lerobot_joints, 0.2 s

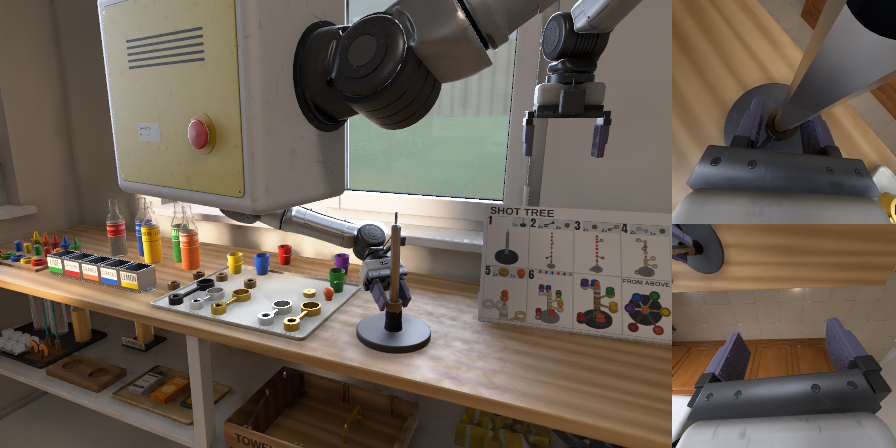R joints -21 125 16 124 114 -66 20, 398 -364 1238, 0 0 -100, 34 -94 0, 94. L joints 48 18 -83 74 112 -60 -90, 411 -52 886, -46 -68 -57, -83 56 0, 47. Torso joints 561. Base. Camera -432 -508 1294, 78 58 -23, 59 -81 0
{"right_j1.pos": -21.4, "right_j2.pos": 125.0, "right_j3.pos": 15.8, "right_j4.pos": 123.8, "right_j5.pos": 113.6, "right_j6.pos": -65.5, "right_j7.pos": 20.2, "right_grip.pos": 100, "left_j1.pos": 47.8, "left_j2.pos": 17.5, "left_j3.pos": -83.1, "left_j4.pos": 73.7, "left_j5.pos": 111.9, "left_j6.pos": -59.9, "left_j7.pos": -90.2, "left_grip.pos": 50, "t1.pos": 561.3, "forward.pos": 0.0, "left.pos": 0.0, "turn_left.pos": 0.0}

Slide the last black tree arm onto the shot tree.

{"right_j1.pos": -21.4, "right_j2.pos": 125.0, "right_j3.pos": 15.8, "right_j4.pos": 123.8, "right_j5.pos": 113.6, "right_j6.pos": -65.5, "right_j7.pos": 20.2, "right_grip.pos": 100, "left_j1.pos": 47.7, "left_j2.pos": 17.5, "left_j3.pos": -83.1, "left_j4.pos": 73.6, "left_j5.pos": 111.9, "left_j6.pos": -59.9, "left_j7.pos": -90.2, "left_grip.pos": 50, "t1.pos": 561.3, "forward.pos": 0.1, "left.pos": -0.1, "turn_left.pos": 0.0}
